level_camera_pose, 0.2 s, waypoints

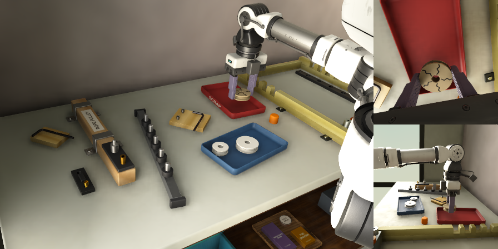R 191 454 934, 0 100 1, 89 0 46, 55. Camera 505, 3 52 85, 100 -6 0
R548613483500600501589500546055

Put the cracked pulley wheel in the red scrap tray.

R548615483500600501589499545052
